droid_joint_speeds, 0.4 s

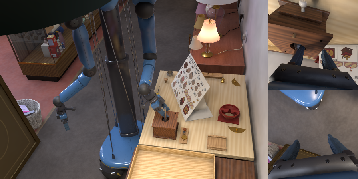R joints 78 -10 71 0 -62 0, 132 -449 726, 0 0 -100, 98 22 0, 94. L joints -17 -15 104 -36 -87 89, 374 265 913, 20 56 -81, -94 33 -1, 57. Torso joints 831. Base. Camera 1626 31 2111, -79 3 -61, 12 99 -10

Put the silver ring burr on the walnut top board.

[0.00, 0.00, 0.00, 0.00, 0.00, 0.00, 0.00, 0.00, -0.01, 0.07, 0.00, -0.05, -0.03, 0.34, 0.000, 0.000, 0.000, 0.000]
